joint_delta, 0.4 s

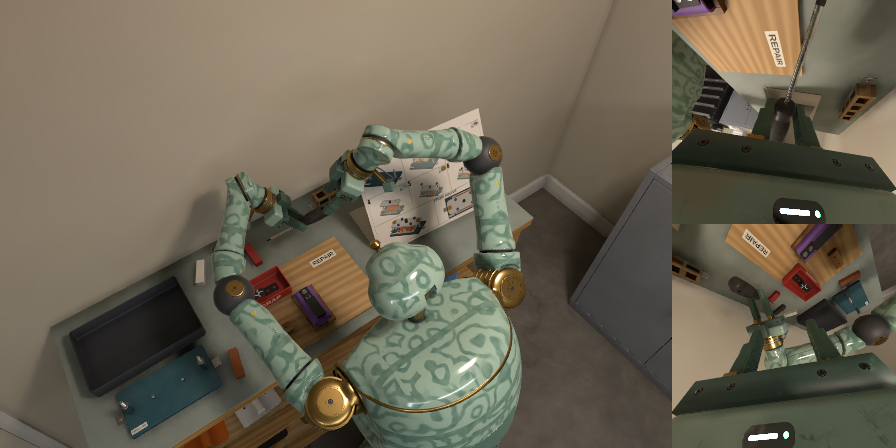R joints 146 27 -81 94 -90 95 -7, 480 -11 328, 31 46 -83, -82 58 2, 60. L joints 122 15 -99 53 -70 109 74, 592 25 145, -32 -55 -77, 92 -39 -10, 26. Torso joints 189. Base. Camera -223 366 1269, 53 -29 -79, -55 -83 -6

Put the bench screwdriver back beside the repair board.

R502499500498501503498500 L495385420414401423598490 B500500500
